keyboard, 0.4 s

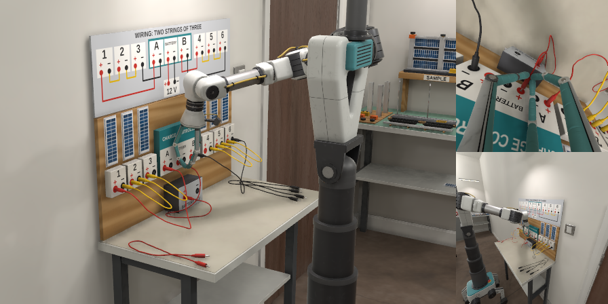R -136 667 2184, -12 99 7, -50 0 -86, 3, tips 0 -13 199, 3 2 199, -6 5 199. Base. Camera 1631, 0 27 96, 100 0 0

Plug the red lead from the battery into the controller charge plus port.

> a5 r7 w4 i4 j7 z15 thumb 0 10 -4 index -12 -6 -6 middle 11 -7 -6
